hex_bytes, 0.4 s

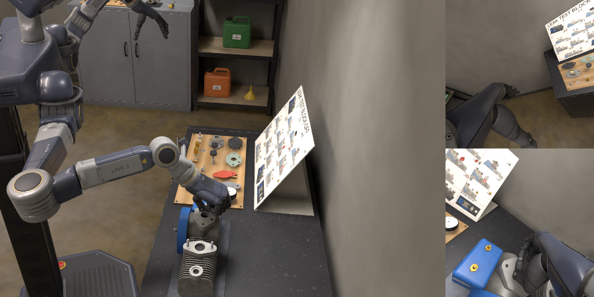R 9 758 844, 6 100 2, 99 -6 -8, 0, tips 17 36 106, 19 54 108, 6 45 64, -10 42 57, -22 41 52. L -259 528 1593, 0 100 0, -95 0 -32, 96, tips 15 12 123, 21 -106 124, 4 -106 125, -13 -107 122, -28 -104 102. Base. Camera 887, 2 55 84, 100 -4 0

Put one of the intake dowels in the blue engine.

8007F883381C8077FFFFF800800800800800800800800800800800800800800800800800800800800800000800800800800800800800800800800800800800800800800800800
